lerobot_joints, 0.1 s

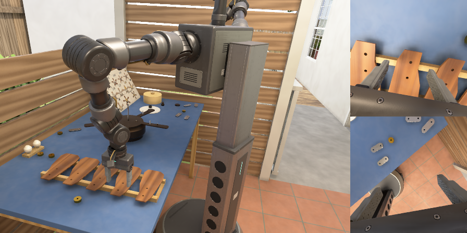R joints -33 134 4 127 -40 9 146, 383 -449 1075, 0 0 -100, 0 -100 0, 110. L joints 52 96 -129 122 -15 -28 -152, 96 524 833, 0 0 -100, 91 42 0, 76. Torso joints 840. Base. Camera -539 973 1436, 59 -71 -39, -75 -65 6
{"right_j1.pos": -33.1, "right_j2.pos": 133.6, "right_j3.pos": 3.5, "right_j4.pos": 126.7, "right_j5.pos": -40.3, "right_j6.pos": 9.2, "right_j7.pos": 145.7, "right_grip.pos": 100, "left_j1.pos": 51.6, "left_j2.pos": 96.4, "left_j3.pos": -128.8, "left_j4.pos": 122.5, "left_j5.pos": -14.9, "left_j6.pos": -27.7, "left_j7.pos": -152.1, "left_grip.pos": 69, "t1.pos": 839.6, "forward.pos": 0.0, "left.pos": 0.0, "turn_left.pos": 0.0}

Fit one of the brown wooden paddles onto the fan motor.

{"right_j1.pos": -33.2, "right_j2.pos": 133.6, "right_j3.pos": 3.6, "right_j4.pos": 126.6, "right_j5.pos": -40.3, "right_j6.pos": 9.2, "right_j7.pos": 145.7, "right_grip.pos": 100, "left_j1.pos": 50.0, "left_j2.pos": 93.0, "left_j3.pos": -131.1, "left_j4.pos": 119.7, "left_j5.pos": -10.2, "left_j6.pos": -27.4, "left_j7.pos": -151.1, "left_grip.pos": 69, "t1.pos": 839.6, "forward.pos": 0.1, "left.pos": 0.0, "turn_left.pos": 0.0}
